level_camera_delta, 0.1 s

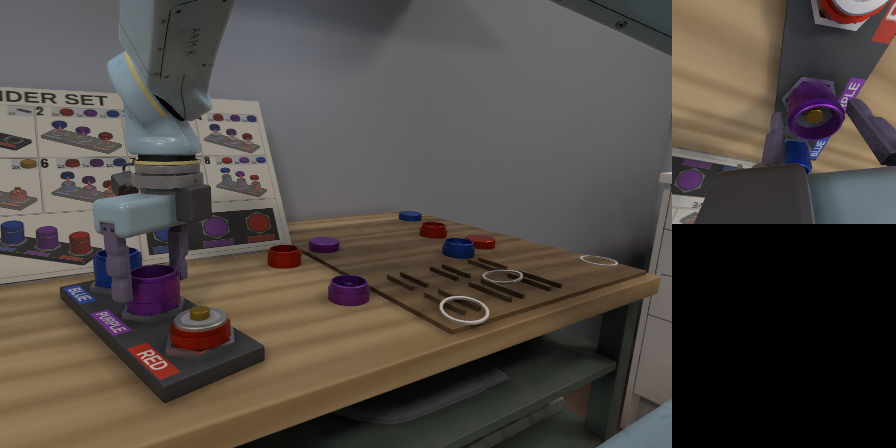R -173 155 457, 1 100 0, -41 0 -91, 62. Base. Camera 206, 1 21 98, 100 -2 0

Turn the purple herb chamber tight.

R485500503500443500500 B500500500
